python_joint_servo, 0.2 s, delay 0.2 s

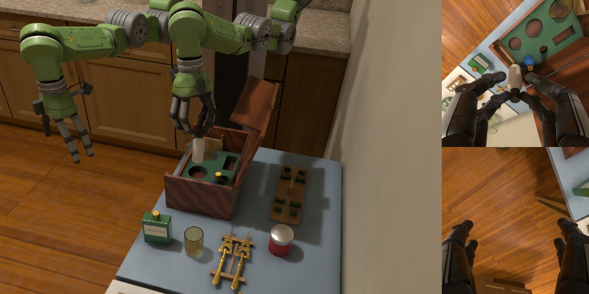R joints 18 45 48 14 128 137 60, 641 -381 1001, 0 0 -100, 64 77 0, 126, tips 18 -74 147, 18 74 147, -18 74 147, -18 -74 147. L joints -31 35 62 18 45 -142 32, 598 -62 1041, 17 9 -98, -65 76 -4, 29, tips 18 23 147, 18 -22 147, -18 -14 148, -18 14 148. Torso joints 683. Base. Camera 1360 42 1570, -79 -4 -61, -8 100 3
right.servo_j([0.315, 0.790, 0.846, 0.243, 2.234, 2.398, 1.043])
right.gripper.move(0.126)
right.move_thumb(0.018, -0.074, 0.147)
right.move_index(0.018, 0.074, 0.147)
right.move_middle(-0.018, 0.074, 0.147)
right.move_ring(-0.018, -0.074, 0.147)
left.servo_j([-0.537, 0.612, 1.091, 0.321, 0.783, -2.471, 0.566])
left.gripper.move(0.029)
left.move_thumb(0.018, 0.023, 0.147)
left.move_index(0.018, -0.022, 0.147)
left.move_middle(-0.018, -0.014, 0.148)
left.move_ring(-0.018, 0.014, 0.148)
torso.move(0.683)
base.move(0.000, 0.000, 0.000)

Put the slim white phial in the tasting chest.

right.servo_j([0.315, 0.791, 0.842, 0.246, 2.237, 2.394, 1.045])
left.servo_j([-0.554, 0.133, 1.398, 0.457, 0.719, -2.479, 0.689])
left.move_middle(-0.018, 0.000, 0.143)
left.move_ring(-0.018, -0.001, 0.142)
